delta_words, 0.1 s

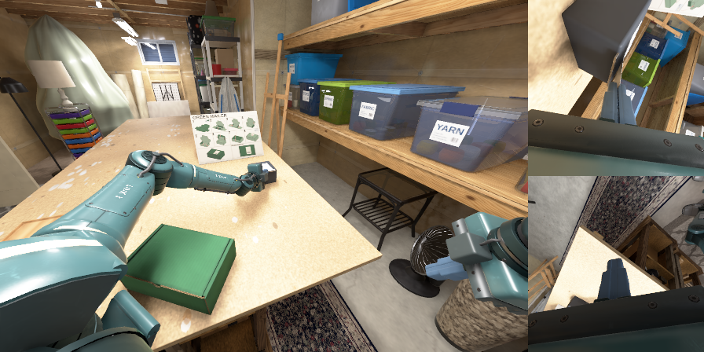R 307 306 182, -6 93 36, -36 32 -88, 0. L 6 398 708, 39 23 89, -11 -95 29, 0. Base. Head 30 31. Camera 491, 0 51 86, 100 0 0

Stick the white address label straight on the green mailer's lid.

R right 0 L left 1 up 12 away 2 tipaway 0 open 1 E500500
